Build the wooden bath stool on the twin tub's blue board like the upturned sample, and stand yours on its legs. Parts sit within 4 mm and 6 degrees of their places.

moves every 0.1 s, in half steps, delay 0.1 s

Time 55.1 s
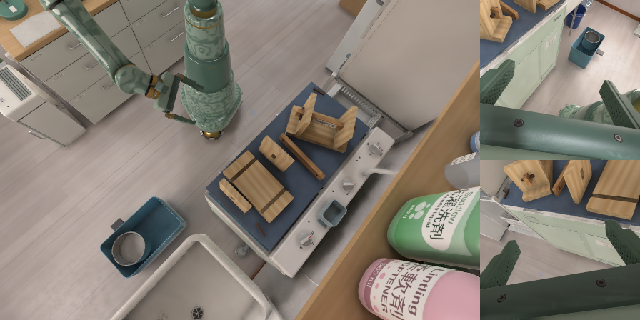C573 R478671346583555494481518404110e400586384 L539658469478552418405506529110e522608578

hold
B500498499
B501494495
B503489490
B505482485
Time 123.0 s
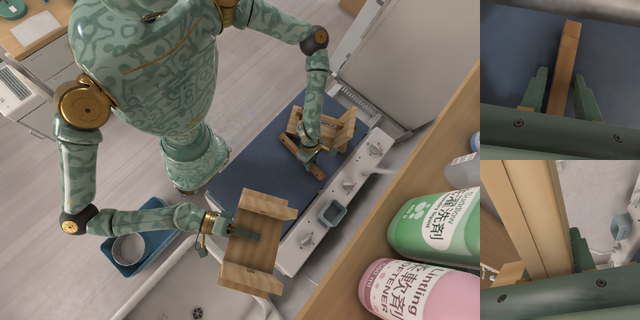C573 R526673243596500473500600500026e401673256 L592726312534587463426500433032e570647397

hold
hold
hold
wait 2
L496478502
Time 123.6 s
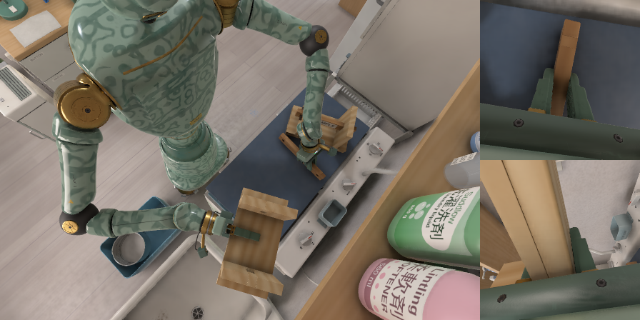C573 R526673243596500473500600500026e401673256 L592726312534587463426500433017e570647397

L487462499
L463462496
L442478496
L447504496
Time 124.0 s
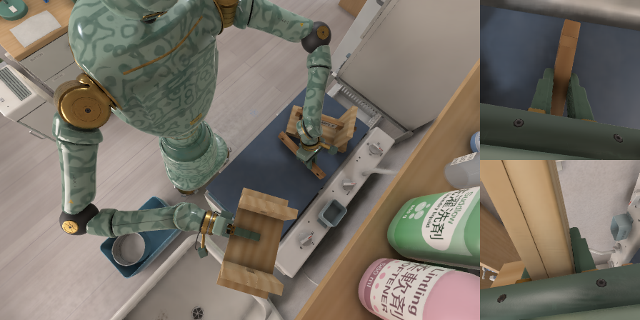C573 R526673243596500473500600500026e401673256 L588721312534587463426500433017e571644398

L464524498
L483530501e495512488
L493526502
hold
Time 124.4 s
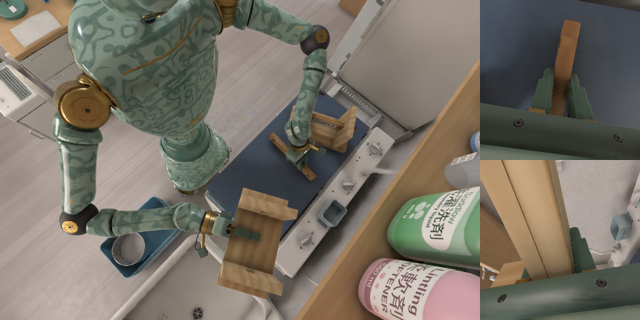C573 R526673243596500473500600500026e401673256 L580724311534587464426501433017e570645396

L499504501
hold
hold
L499498501500500500515
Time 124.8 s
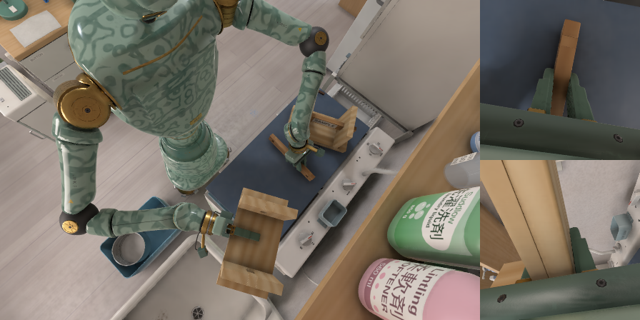C573 R526673243596500473500600500026e401673257 L580726311534587463426500433017e570646396

hold
hold
hold
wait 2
L496476504
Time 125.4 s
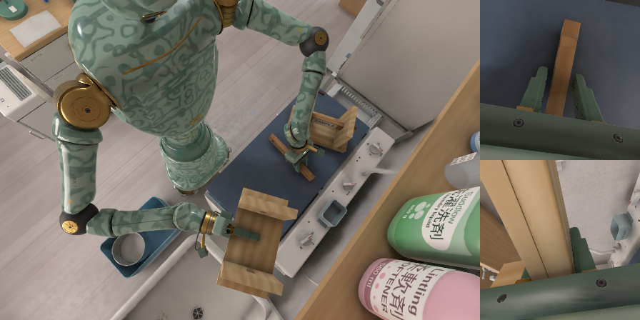C573 R526673243596500473500600500026e401673257 L580726311534587463426500433032e570646396

L491456510501500501514
L471454533507500507500
L448470555513500512500
L437480570516500515500
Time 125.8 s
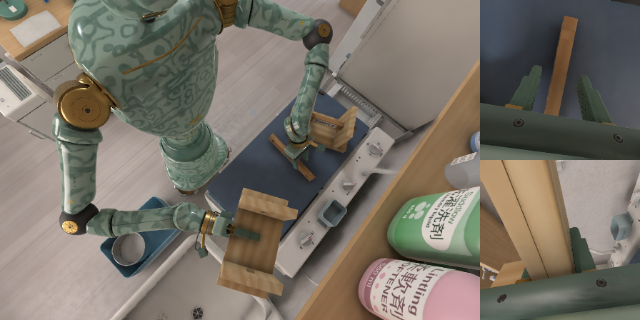C573 R526673243596500473500600500026e401673257 L576719315531589466426500433046e571642398

L433488574518500516500
L430490577519500517500e506476529
L429490576519500517500e504476528
L430490574518500516500e503482527
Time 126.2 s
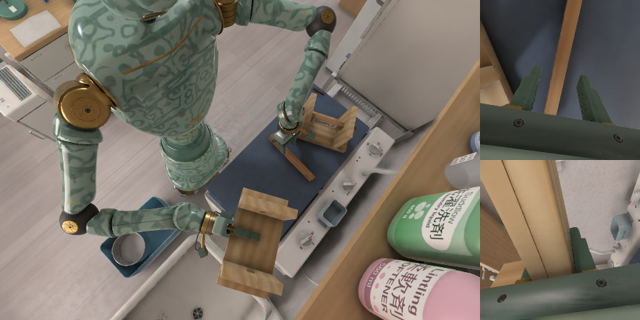C573 R526673243596500473500600500026e401673256 L562716331520595478426501433046e573637406

L437490570516500515500
L446494559515500513500
L463494542512500511500
L479496524
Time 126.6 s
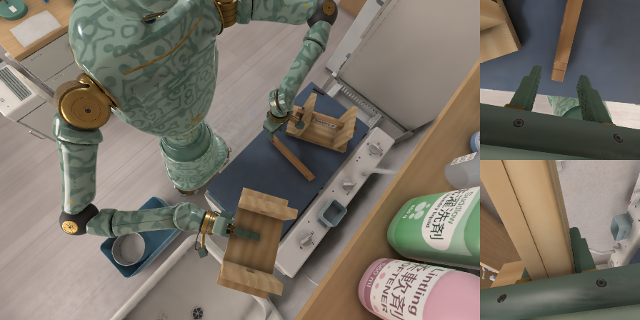C573 R526673243596500473500600500026e401673256 L550715344511599488426500433046e573634411

L492498509
hold
hold
L501520499
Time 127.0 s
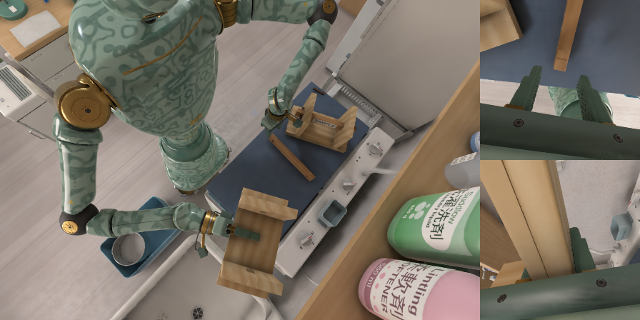C573 R526673243596500473500600500026e401673256 L549715346510599490426501433046e573634412

L504540498500498500500
L507552495
L508552494
L507548493
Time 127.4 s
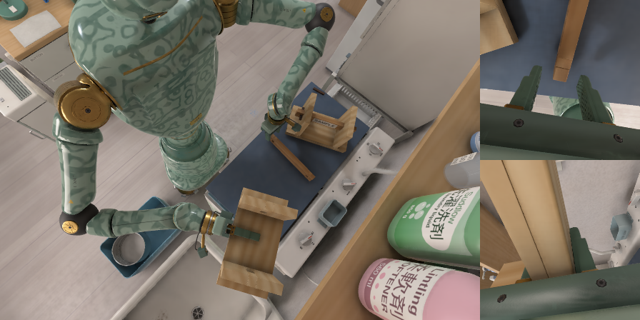C573 R526673243596500473500600500026e401673256 L550723345509599491426501432046e573638410

L505536494
L503520497
hold
hold
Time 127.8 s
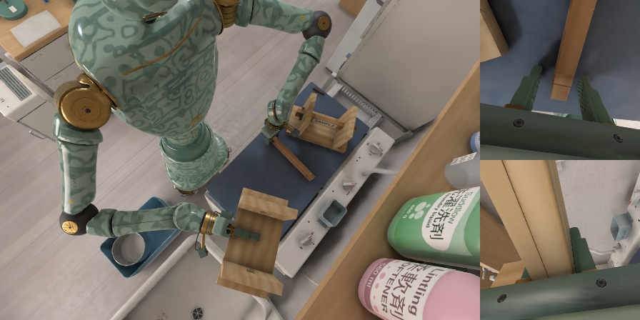C573 R526673243596500473500600500026e401673256 L551730343509599490426501432046e572643408

L499498501500500500460
L499498501500500500460
L499498501500500500468
hold
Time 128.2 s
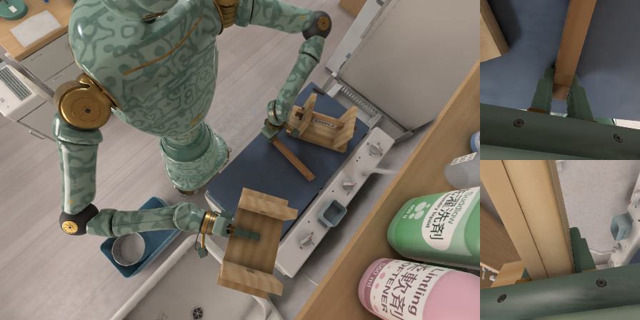C573 R526673243596500473500600500026e401673256 L551730344509599491426500432018e572643408

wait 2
L500470500500502500500
L499440499500506500500e506460508
L497416495499516499500e506444511
L494408492500526500500e505442512
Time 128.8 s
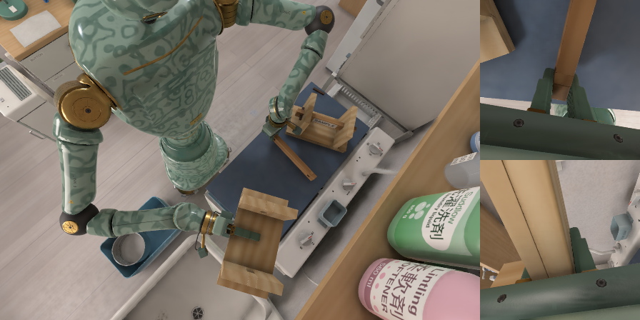C573 R526673243596500473500600500026e401673256 L551722343509599490424500435018e573639409

L494408492500534500500e502444513
L494410489500538500500e501446511
L492412488499538501500e497448506
L494414489500538503500
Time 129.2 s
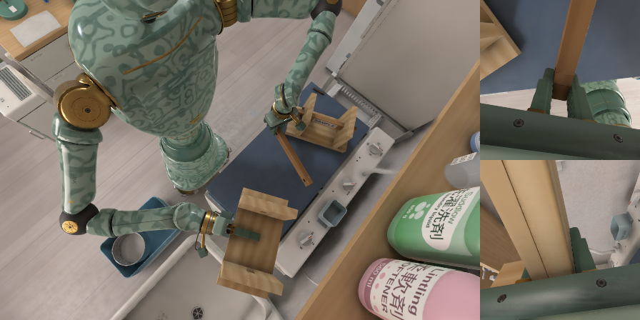C573 R526673243596500473500600500026e401673257 L550702341506599488410500456018e573627411

L494414489500538500500
L495412488500538500500
L491414489500538500500
L491414489499538501500
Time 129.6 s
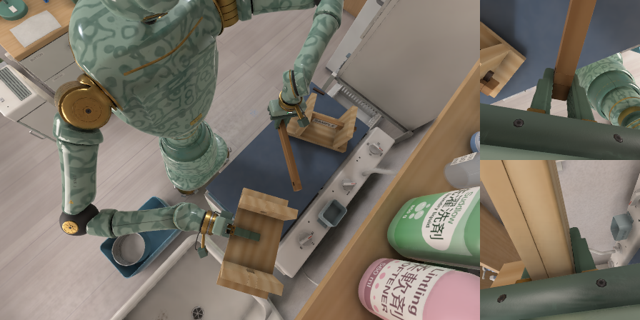C573 R526673243596500473500600500026e401673256 L549684339502599487401500483018e572617412

L494412489499538501500
L495414488500538500500
L490418481500536500500
L487426472499534501500
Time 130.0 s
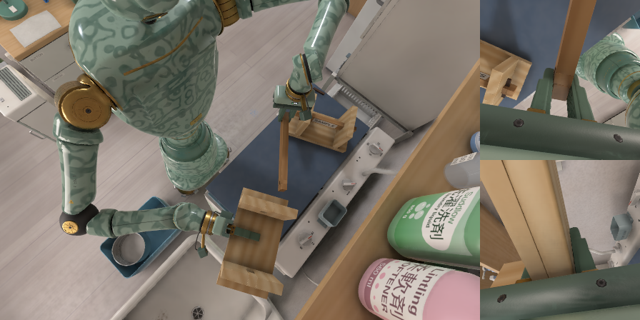C573 R526673243596500473500600500026e401673256 L547667336498599487401500511018e570608413

L487456461499522501500
L486488455499510499500
L490502469499504499500
hold
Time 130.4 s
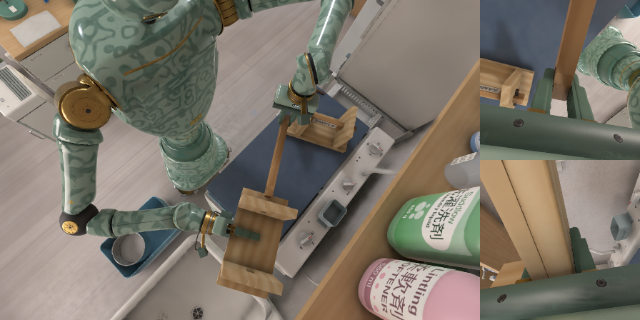C573 R526673243596500473500600500026e401673256 L545659328496599488403499525018e568603405

hold
hold
hold
hold
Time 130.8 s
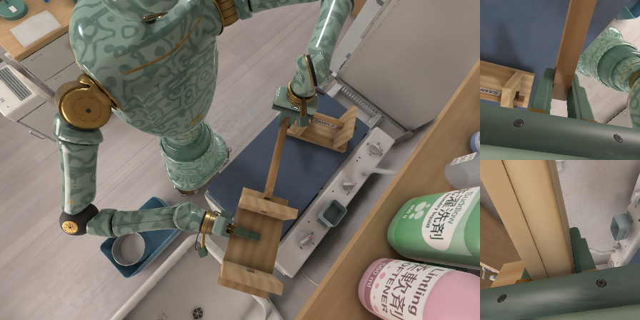C573 R526673243596500473500600500026e401673256 L545659327496599487403500525018e568603404

L499494489
L499490480
L498492485500502497500
hold
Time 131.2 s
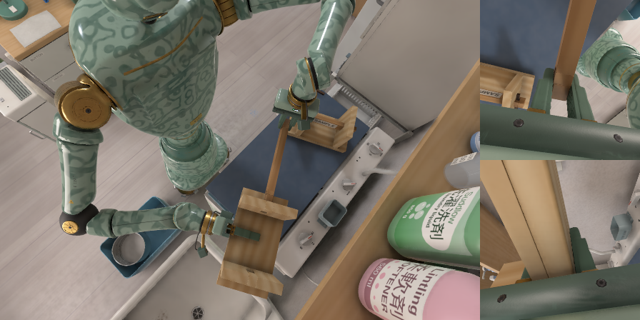C573 R526673243596500473500600500026e401673256 L545658324496599487403500525018e567603401

hold
hold
hold
hold
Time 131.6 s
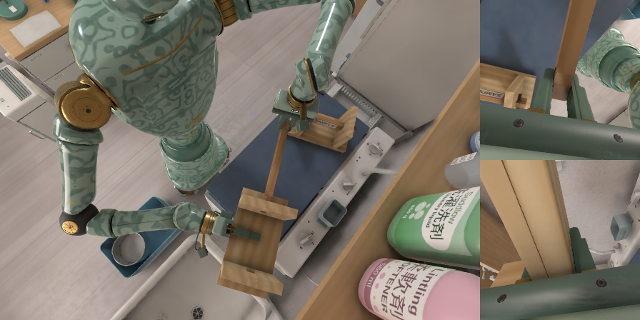C573 R526673243596500473500600500026e401673256 L545658324497599488403501526018e567602400

L497498494499498501500
L495498488
L493498483
L492498485e493490481
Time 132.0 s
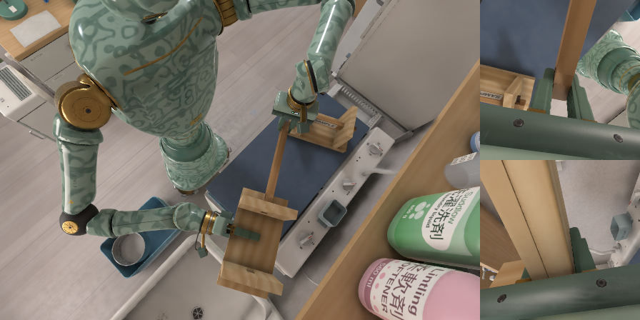C573 R526673243596500473500600500026e401673256 L544658322497599487403500525018e567602399

L495498490
L499498499
hold
hold
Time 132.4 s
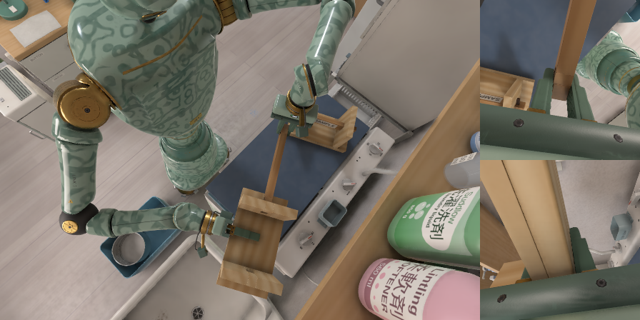C573 R526673243596500473500600500026e401673257 L543658321497599487403500525018e566601397

hold
hold
L493498481
L488498457
L483500441
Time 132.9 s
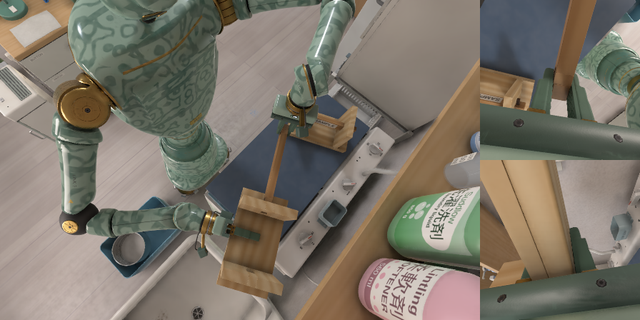C573 R526673243596500473500600500026e401673256 L543658319497599487403500525018e566601395

L483500439
L481498440
L481498440499502499500
L483500439
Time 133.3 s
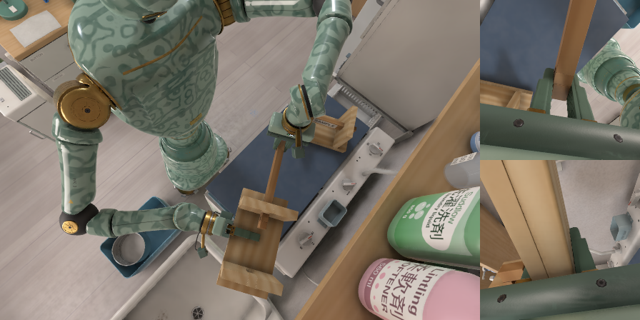C573 R526673243596500473500600500026e401673256 L540658306497599488403500525018e562601383

L483500439
L483500439
L483498441
L485498448
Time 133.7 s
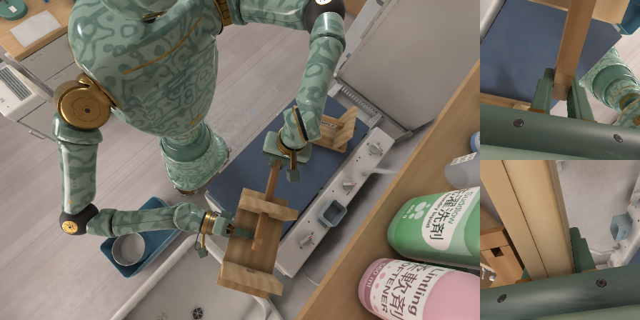C573 R526673243596500473500600500026e401673256 L536659293497599488403500526018e556602370

L488500457
L493500475
hold
hold
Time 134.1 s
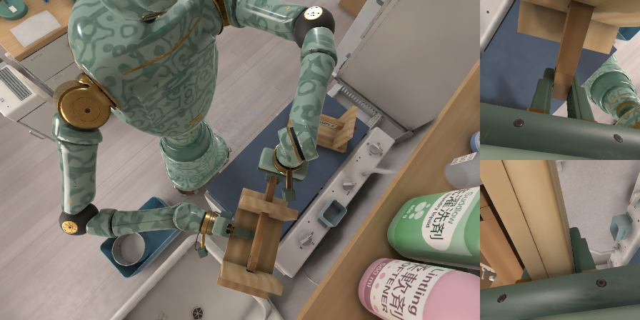C573 R526673243596500473500600500026e401673256 L534659283497599487403501526018e550603362

hold
hold
hold
L497498494
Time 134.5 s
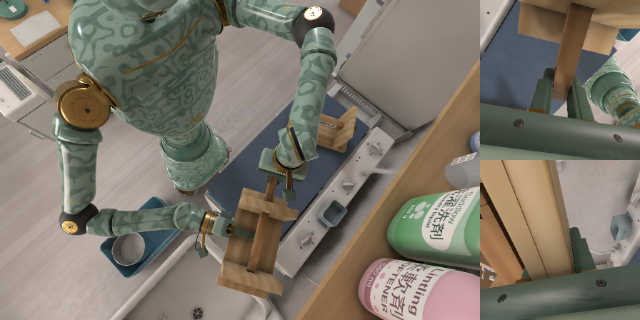C573 R526673243596500473500600500026e401673256 L534659283497599487403501526018e550603362

L495498488500502500500
L495500485
L495500485
hold
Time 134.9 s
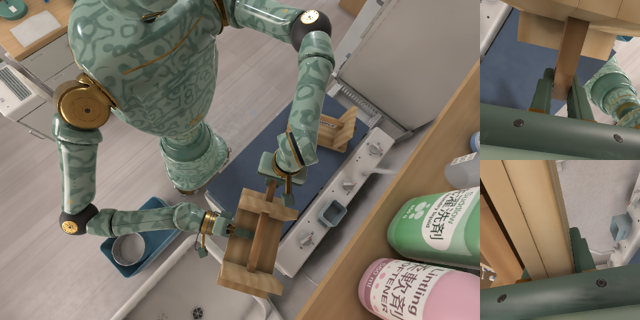C573 R526673243596500473500600500026e401673256 L534659280497599487404501527018e548604359

hold
hold
L495498488
L492500474
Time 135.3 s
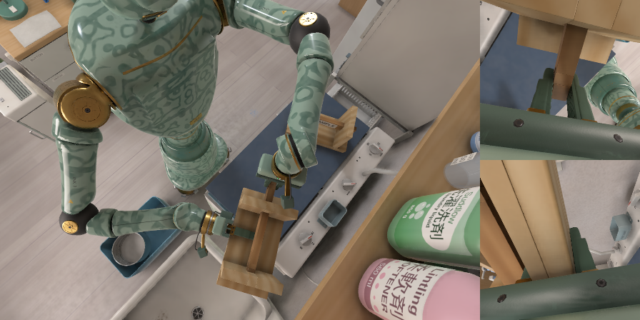C573 R526673243596500473500600500026e401673256 L533659279497599487404501527018e547604358

L488500468
L488500468
L489500471
L492500474
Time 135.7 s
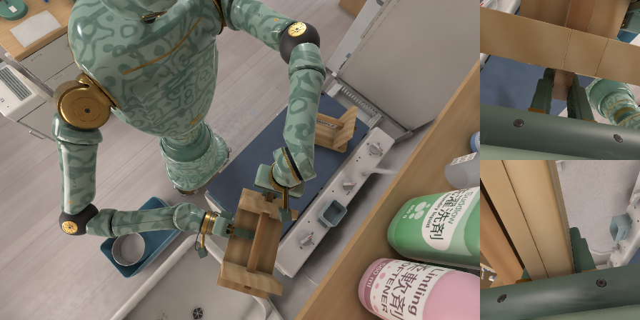C573 R526674243596500473500600500026e401672256 L531659272497599487404501527018e541606352

L493500483
hold
hold
hold
